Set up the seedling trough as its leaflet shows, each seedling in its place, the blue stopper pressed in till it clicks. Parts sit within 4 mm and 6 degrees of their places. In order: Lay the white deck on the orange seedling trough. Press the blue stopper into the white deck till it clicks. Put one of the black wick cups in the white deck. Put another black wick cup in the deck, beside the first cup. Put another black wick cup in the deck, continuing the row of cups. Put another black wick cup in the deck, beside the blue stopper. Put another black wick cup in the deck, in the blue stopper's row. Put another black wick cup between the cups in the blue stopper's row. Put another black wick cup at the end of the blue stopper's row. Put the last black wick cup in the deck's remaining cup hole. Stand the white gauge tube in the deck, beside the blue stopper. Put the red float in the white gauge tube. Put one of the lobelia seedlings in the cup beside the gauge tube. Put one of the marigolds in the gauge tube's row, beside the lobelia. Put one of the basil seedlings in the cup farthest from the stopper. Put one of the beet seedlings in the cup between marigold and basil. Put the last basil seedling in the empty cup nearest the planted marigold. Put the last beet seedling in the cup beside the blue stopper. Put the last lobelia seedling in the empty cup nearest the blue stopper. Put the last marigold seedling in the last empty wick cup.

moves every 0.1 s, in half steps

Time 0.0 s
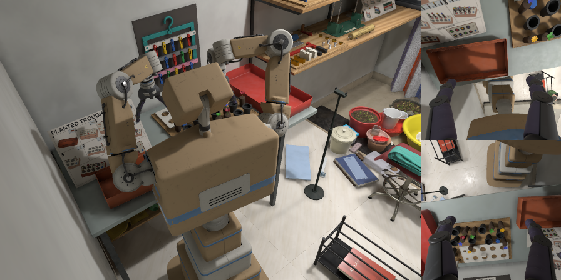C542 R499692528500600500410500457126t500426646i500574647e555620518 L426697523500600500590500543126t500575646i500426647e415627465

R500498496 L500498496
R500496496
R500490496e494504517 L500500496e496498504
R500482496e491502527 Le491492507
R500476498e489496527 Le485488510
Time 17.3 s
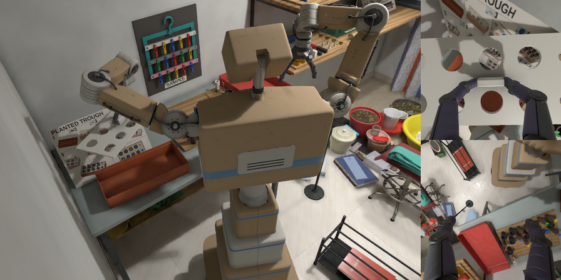C542 R584669540500600500401500486126t500426646i500574647e628599508 L387704528468594512534500594041t500528645i500471646e397627466

B475520538
B484513525
B493505510
hold
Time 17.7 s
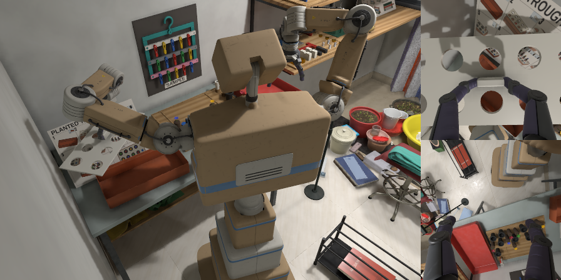C542 R570669534500600500403500476126t500426646i500574647e619600507 L376704503467594509525500597041t500528645i500471646e392627448

hold
hold
hold
L504496496500504500500
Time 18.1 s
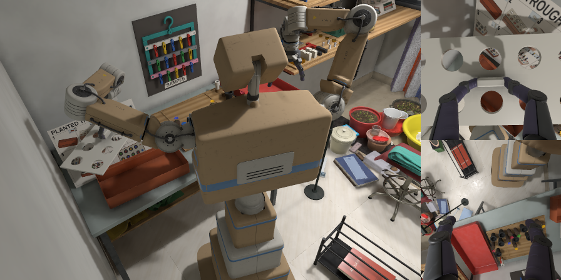C542 R571669535500600500403500476126t500426646i500574647e619599507 L376704504466594508525500597041t500528645i500471646e392628447

R504498498 L510494503500508500500
L519492508500516500500
L525494511500522500500
L530494515500530500500
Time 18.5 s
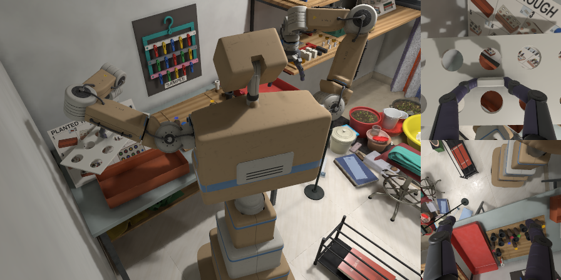C542 R571669535500600500403500476126t500426646i500574647e619599507 L378704505467594511533500594041t500528645i500471646e392628447

L532494516500534500500
L534494518502536500500
L534496516502536500500
L534498518500538500500
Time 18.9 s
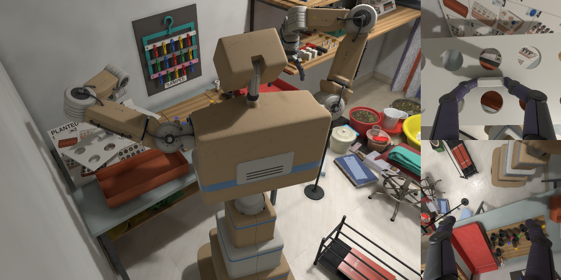C542 R571669535500600500403500476126t500426646i500574647e619599507 L386704510472594520558500581041t500528645i500471646e391628446

L534506518500536500500
L534524518500536500500
L534544516500536498500e485540510
L530570515502532498500e481560514
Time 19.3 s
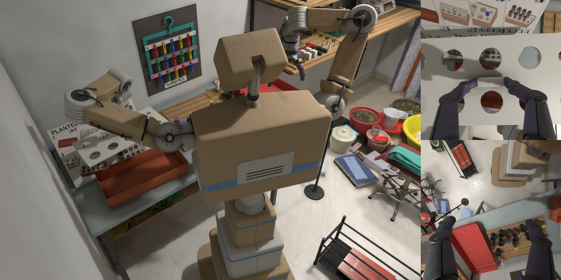C542 R571669535500600500403500476126t500426646i500574647e619599507 L393710514478594526578500563041t500528645i500471646e390633448

L521588512502524500500e482568516
L517598506502516500500e483574514
L512596503502510500500e490568515
L506580499e493554509
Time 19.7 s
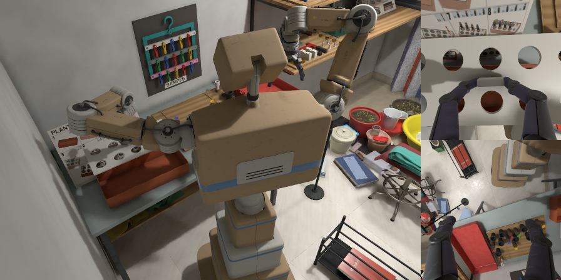C542 R571669535500600500403500476126t500426646i500574647e619599507 L396728517482594529585500552041t500528645i500471646e387647451

L504560498502502500500e497536506
L504538496
L504522496
L502510498
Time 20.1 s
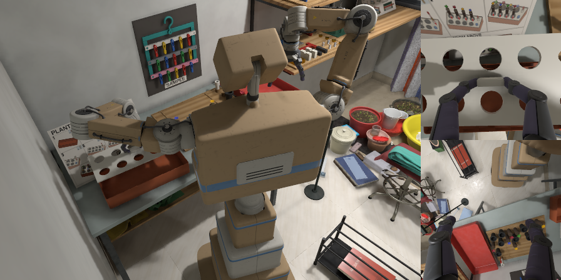C542 R571669535500600500403500476126t500426646i500574647e619599507 L396741517483594530586500551041t500528645i500471646e386652452

Le498514502
hold
L502496498
hold
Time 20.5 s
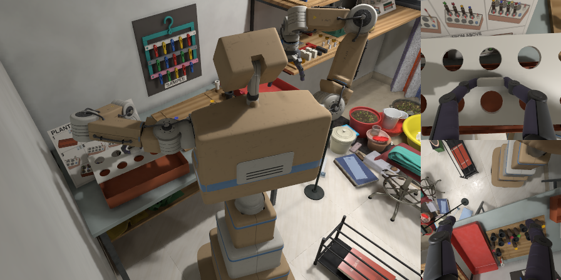C542 R571669535500600500403500476126t500426646i500574647e619599507 L396742517483594530586499551041t500528645i500471646e386654452

hold
hold
hold
L502494498
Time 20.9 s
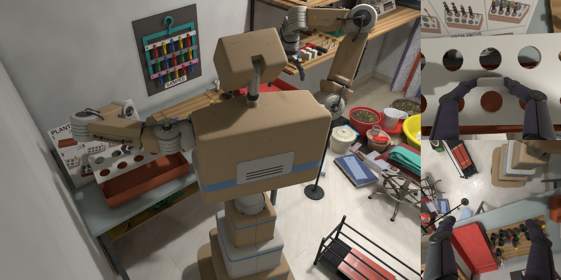C542 R571669535500600500403500476126t500426646i500574647e619599507 L396742517483594530586499551041t500528645i500471646e386654452

L502494496
hold
hold
hold
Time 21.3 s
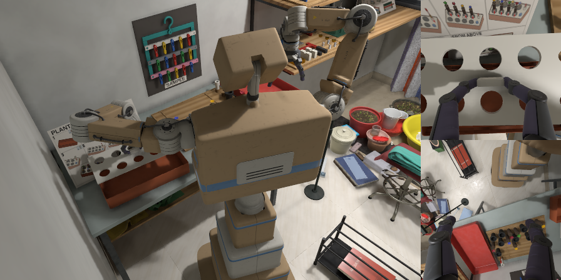C542 R571669535500600500403500476126t500426646i500574647e619599507 L396742516483594530586499551041t500528645i500471646e386654451

L514500484
L527510469500500502500
L535520454498498502500
L541528449
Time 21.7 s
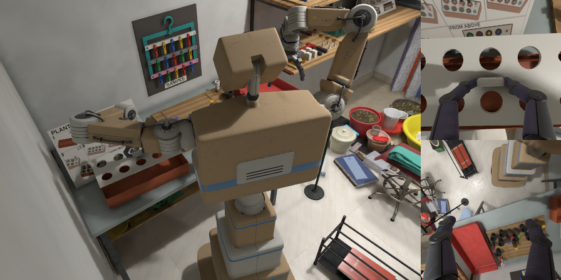C542 R571669535500600500403500476126t500426646i500574647e619599507 L399745513482594530586500551041t500528645i500471646e386656450

L535528458
L525526471
L513516486
L505508493
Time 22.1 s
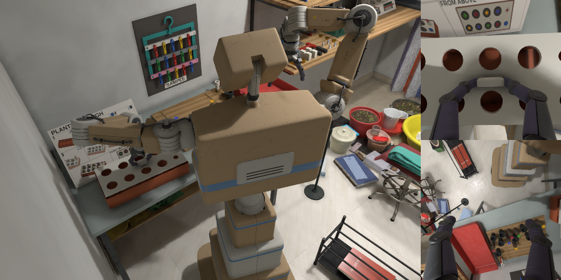C542 R571669535500600500403500476126t500426646i500574647e619599507 L405751505482594529586501551041t500528645i500471646e386659450

hold
hold
L504494498500500502500
hold
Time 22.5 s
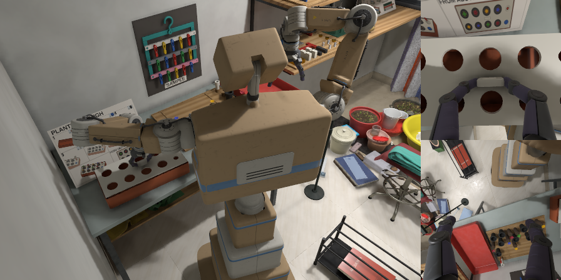C542 R571669535500600500403500476126t500426646i500574647e619599507 L405752505481594529586501551041t500528645i500471646e386659450

Lt500464484i500552469
hold
L502498500
L502500500500498500500
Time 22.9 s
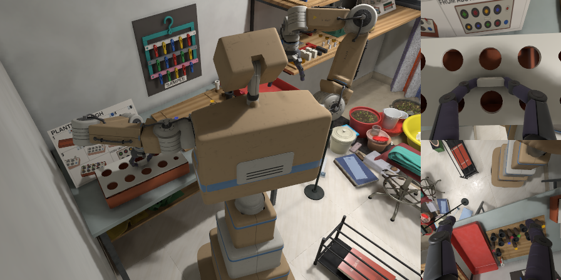C542 R571669535500600500403500476126t500426646i500574647e619599507 L405752505481594529586501551041t500529645i500471646e386659451

L502504498
L502508498
L502508498
L502506498
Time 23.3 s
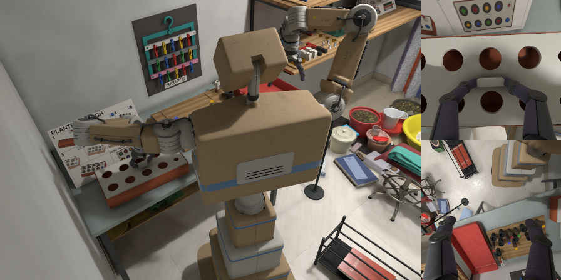C542 R571669535500600500403500476126t500426646i500574647e619599507 L405755505481594529585501552041t500529645i500471646e386660451

L504504498
L504502500t500472490i500542480
L502500500t500490498i500516496
Lt500501500i500499500
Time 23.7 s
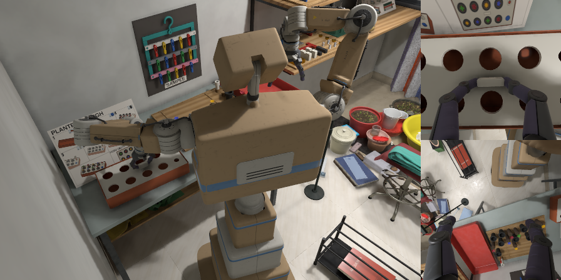C542 R571669535500600500403500476126t500426646i500574647e619599507 L405756505481594529585501552041t500529646i500471646e386661452

L502498498t500503500i500497500
L502498498t500504500i500496500
Lt500506500i500495500
hold
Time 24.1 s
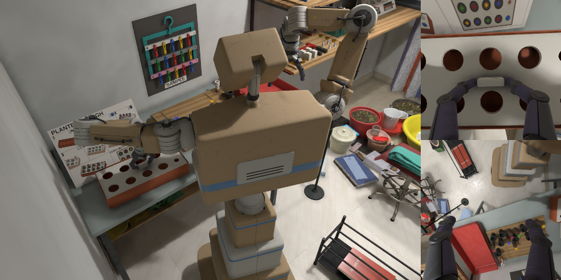C542 R571669535500600500403500476126t500426646i500574647e619599507 L405756505481594529585501552050t500534646i500467647e386661452

Lt500502500
L502490498i500499500
L502482498
L502468498500502500500
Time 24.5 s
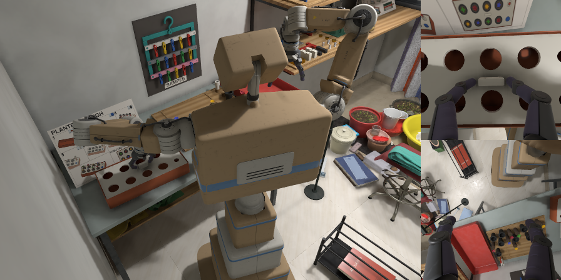C542 R571669535500600500403500476126t500426646i500574647e619599507 L405755505481594529585501552055t500536646i500465647e386660451

L502458500
L502458500502502498500
L502466498
L502474498
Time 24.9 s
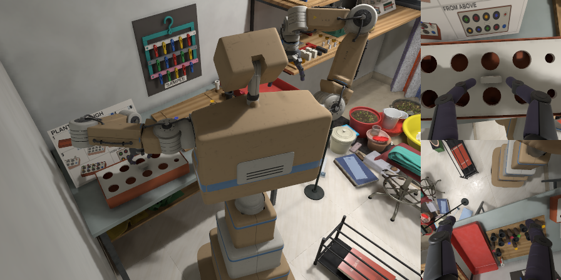C542 R571669535500600500403500476126t500426646i500574647e619599507 L405748505482594530586500551055t500536646i500465647e385658447

L502480500
L502488500
hold
hold
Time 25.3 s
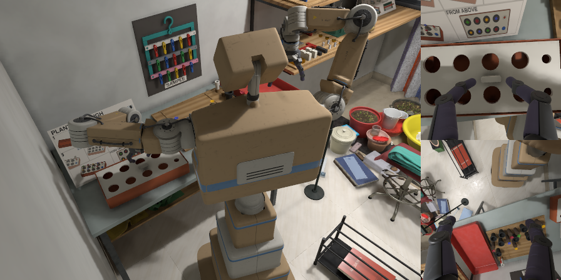C542 R571669535500600500403500476126t500426646i500574647e619599507 L405745505483594530586500551055t500536646i500465647e385657447

R502496498
R502492498e500506518
R502484498e501504526 L502498498e501492506
R504478498e500492520 Le501486508
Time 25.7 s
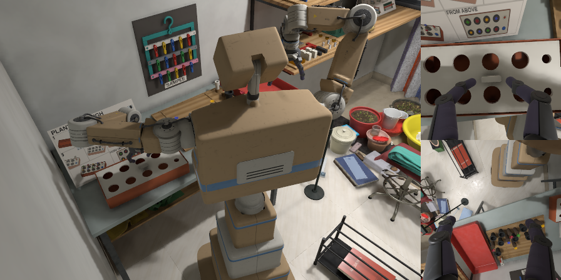C542 R571668535500600500403500476126t500426646i500574647e620600509 L405745505483594530586500551055t500536646i500465647e385656447

R504472498e499476508 Le501482510
R504466498e496468504 L504498498e501480510
R504460498e496462502 Le503478510
R502458498e496460502 Le503476510
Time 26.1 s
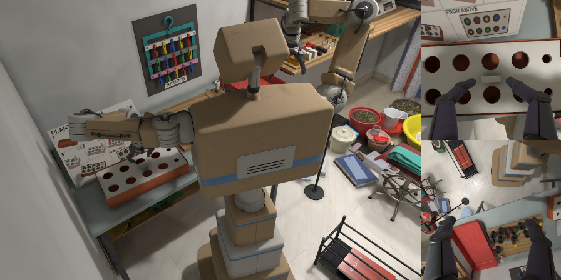C542 R571661535500600500403500476126t500426646i500574647e620593510 L405745505482594530586500551055t500536646i500465647e386652449

R502460498e496460502 Le503476512
R502458498e498460502 Le503476512
R504462498e498462502 Le503478510
R504464498e498464502 Le503480510
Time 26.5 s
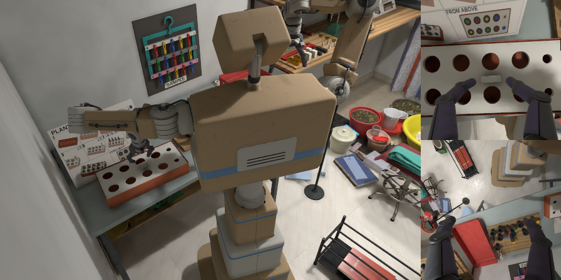C542 R571652535500600500403500476126t500426646i500574647e620585510 L405745505482594530586500551055t500536646i500465647e386647451

R504470498e498470502 L502494498e503484508
R502474498e496476502 Le503486508
R502482498e496486502
Re496492500
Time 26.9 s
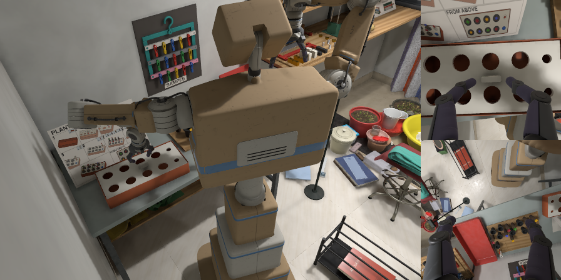C542 R571648535500600500403500476126t500426646i500574647e619580510 L405745505482594530586500551055t500536646i500465647e387644453

R504496498
hold
hold
hold
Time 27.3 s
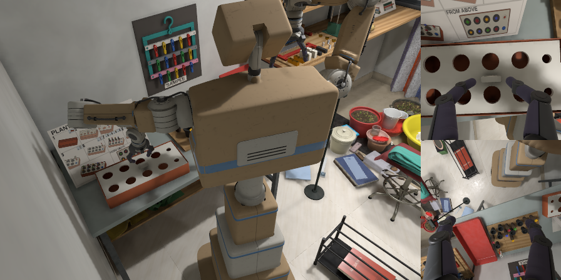C542 R571647535500600500403500476126t500426646i500574647e620579510 L405745505482594530586500551055t500536646i500465647e387643453

B502499497
B507495486
B515488472
B523482459
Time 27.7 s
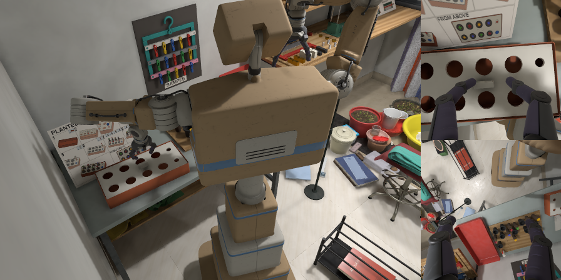C542 R575647536501600500402501480126t500426646i500574647e624579510 L409745513484594531588499547055t500536646i500465647e389643463

B529478447
B534473436
B537469430
L502496496 B539467426
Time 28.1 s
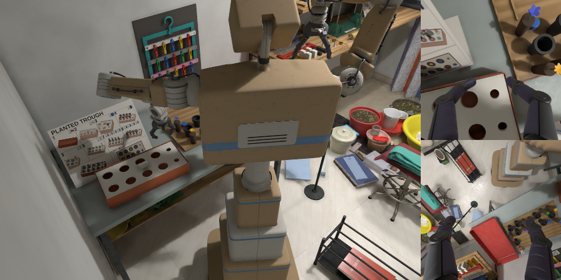C542 R598647543500600500400500498126t500426646i500574647e641580507 L430745549490594533595500531055t500536646i500465647e401643502

B540467424
B539468426
B537470431
B533473438
